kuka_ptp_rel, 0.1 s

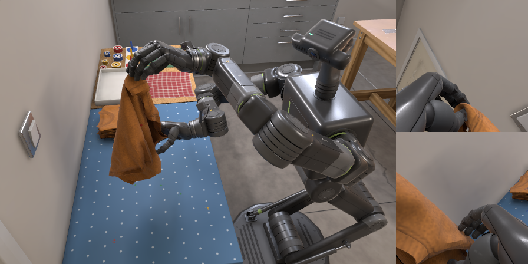R joints 77 16 -70 110 -1 -93 151, 591 25 1045, 76 59 -29, 61 -79 0, 50, tips 15 14 125, 21 79 125, 4 79 125, -12 80 122, -27 82 110. L joints 132 15 -94 90 22 -96 84, 607 67 1331, 84 33 -42, -39 -16 -91, 0, tips 14 -45 122, 22 -59 126, 4 -58 125, -12 -53 122, -28 -55 109. Torso joints 220. Base. Camera 565 726 1714, -13 -74 -66, -99 16 2

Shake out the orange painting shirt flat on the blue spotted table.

R: GRIP(50.0)
